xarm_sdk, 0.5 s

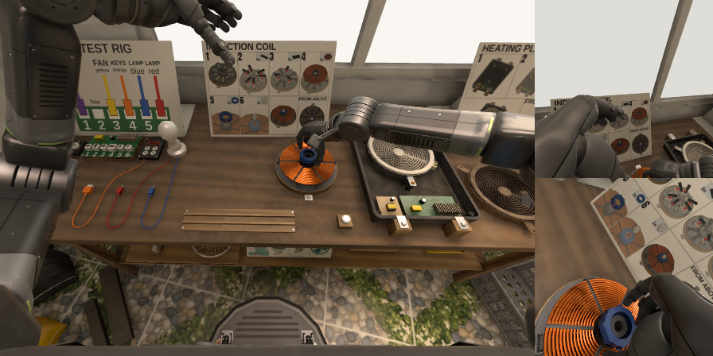R 544 -124 75, 0 0 -100, 84 54 0, 42, tips 15 8 124, 15 86 125, 7 43 69, -10 41 60, -22 40 54. L 491 59 422, 9 -73 -68, -99 1 -14, 96, tips 15 12 123, 21 -106 124, 4 -106 125, -13 -107 122, -28 -104 102. Base. Head 0 52. Camera 84 0 585, 59 0 -81, 0 -100 0
right.set_servo_cartesian([544.3, -124.3, 75.2, -179.8, 0.1, 122.8])
right.set_gripper_position(373)
right.move_thumb(15.3, 7.7, 124.4)
right.move_index(15.1, 86.3, 125.1)
right.move_middle(6.6, 43.4, 68.5)
right.move_ring(-9.9, 41.4, 59.7)
right.move_little(-21.6, 40.2, 53.6)
left.set_servo_cartesian([491.5, 59.3, 421.6, -168.2, -46.2, -99.0])
left.set_gripper_position(850)
left.move_thumb(15.0, 12.0, 123.1)
left.move_index(21.1, -105.6, 124.2)
left.move_middle(4.0, -106.2, 125.3)
left.move_ring(-12.6, -106.9, 121.5)
left.move_little(-28.1, -104.4, 102.2)
base.move(0.0, 0.0, 0.0)
head.move(0.0, 51.9)

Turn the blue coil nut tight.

right.set_servo_cartesian([539.1, -143.0, 76.4, -179.7, 0.1, 124.3])
right.move_thumb(15.3, 7.9, 124.4)
right.move_index(15.2, 86.1, 125.5)
right.move_middle(6.6, 43.5, 73.4)
right.move_ring(-9.9, 39.4, 64.4)
right.move_little(-21.0, 39.0, 59.5)
left.set_servo_cartesian([491.5, 59.4, 421.6, -168.1, -46.2, -99.1])
base.move(-0.1, 0.2, 0.0)
